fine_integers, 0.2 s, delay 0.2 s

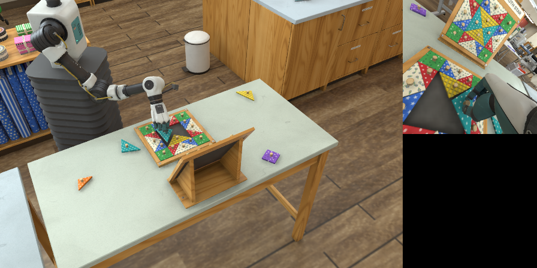R 544 -308 60, 0 -1 -100, 46 -89 1, 4, tips 15 29 125, 16 53 126, 7 44 66, -10 42 59, -21 41 53. Base. Camera 908 -1519 1182, -12 73 -68, 99 14 -2
54404,-30784,6025,30443,7502,11,436,1505,2922,12489,1637,5277,12584,658,4439,6643,-1028,4175,5887,-2133,4087,5334,0,0,0

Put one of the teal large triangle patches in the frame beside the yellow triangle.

54495,-30924,5331,30533,7248,7,0,1660,3824,12285,1648,5020,12383,660,4450,6647,-1055,4207,5854,-2061,4039,5406,6,-10,0
